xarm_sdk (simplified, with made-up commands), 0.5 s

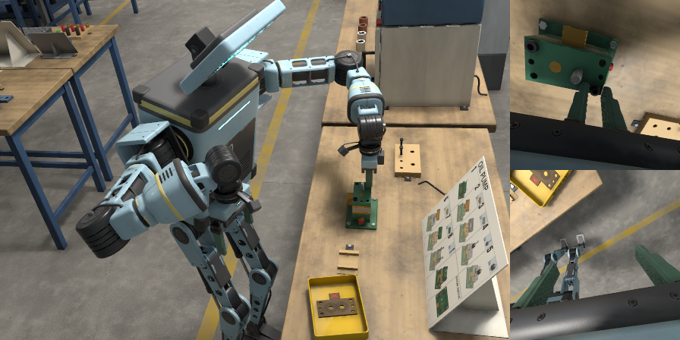R 340 -360 321, -1 0 -100, 0 -100 0, 110. L 460 209 111, -1 1 -100, -35 94 2, 19. Base. Camera 956 -1090 1196, -48 65 -59, 85 52 -11
right.set_servo_cartesian([339.8, -360.1, 320.5, -179.9, 0.3, 0.0])
right.set_gripper_position(850)
left.set_servo_cartesian([459.8, 209.0, 111.2, 179.1, -0.1, -159.6])
left.set_gripper_position(148)
base.move(0.0, 0.0, 0.0)

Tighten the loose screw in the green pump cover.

right.set_servo_cartesian([339.9, -359.8, 320.6, -179.9, 0.3, 0.0])
left.set_servo_cartesian([459.6, 209.0, 111.5, 179.6, 0.7, -94.9])
